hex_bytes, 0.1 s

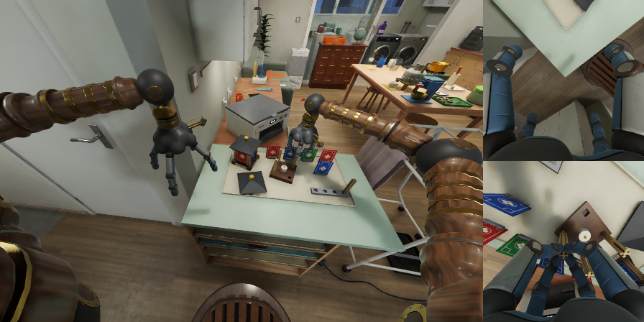R 306 589 653, -1 100 1, -92 -1 40, 8, tips 0 -14 178, 14 0 178, 0 14 178, -14 0 178. L -209 433 407, 0 100 0, 100 0 -5, 195, tips 0 110 179, 110 0 179, 0 -110 179, -110 0 179. Base. Camera 730, 0 70 71, 100 0 0

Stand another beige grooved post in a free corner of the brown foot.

7F87FF825800800800FFF800800800800800800800800800800800800800800800800800800000800800800800800800800800800800800800800800800
